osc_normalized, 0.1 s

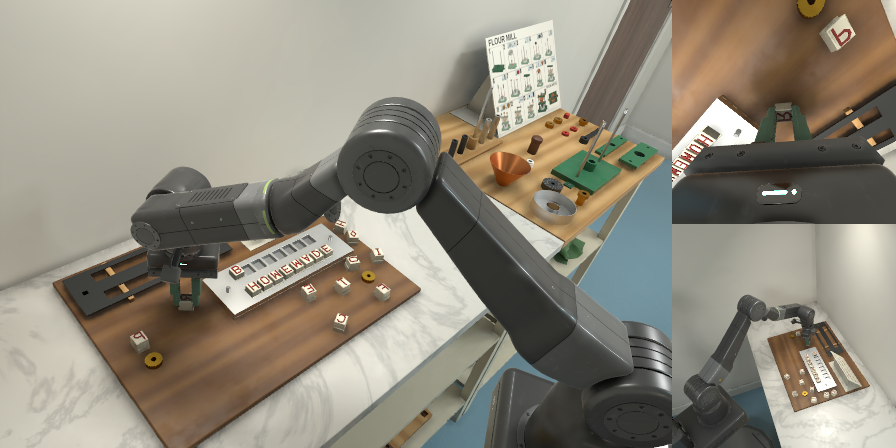R 731 -20 856, 0 0 -100, 90 43 0, 21. Base. Camera 353 530 1588, 18 -76 -63, -93 -34 14

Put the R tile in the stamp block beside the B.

[-0.006, -0.011, 0.024, 0.000, 0.003, 0.042, 1.00, 0.000, 0.000, 0.000]
